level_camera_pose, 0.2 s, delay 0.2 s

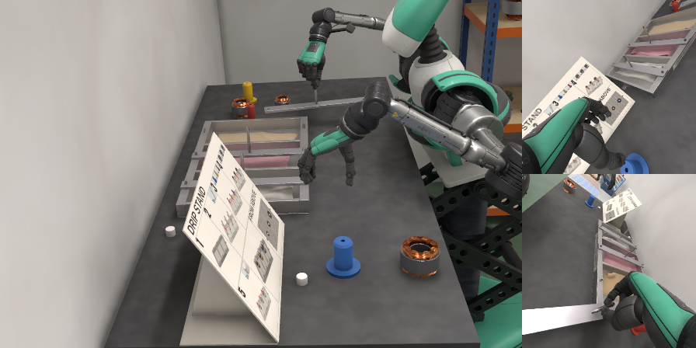R 127 699 1937, -1 100 0, -48 0 -88, 0, tips 14 38 123, 16 56 125, 7 45 63, -10 43 56, -22 42 51. L 103 647 1202, 0 100 0, 91 1 -42, 71, tips 15 -4 125, 21 -90 126, 4 -90 126, -13 -90 122, -27 -92 108. Base. Camera 845, -3 46 89, 100 7 0
R532675734499600500452500412000t500500500i500500500m500500500r500500500l500500500 L526662551500600500591501458071t500500500i500500500m500500500r500500500l500500500 B500500500

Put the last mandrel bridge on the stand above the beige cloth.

R529674728499600500452500412000t502510497i502491496 L526662551500600500591501458070
